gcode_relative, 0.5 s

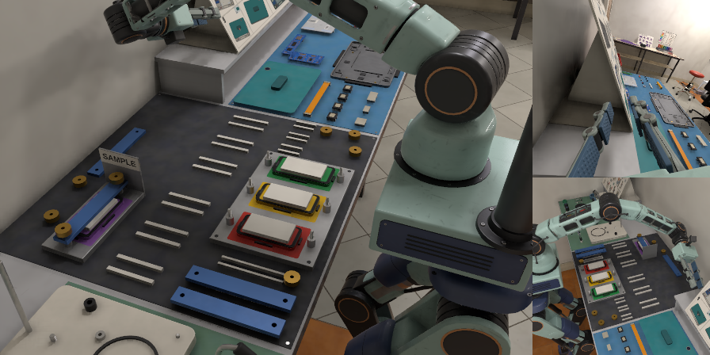R 638 -353 986, -12 -95 -28, -87 -3 50, 32. Base. Camera 22 748 1477, 30 -73 -62, -92 -38 0

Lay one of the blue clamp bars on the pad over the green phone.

G91 G1 X-4.5 Y-40.4 Z-5.4 A-0.7 B0.3 C-0.1 S32.0
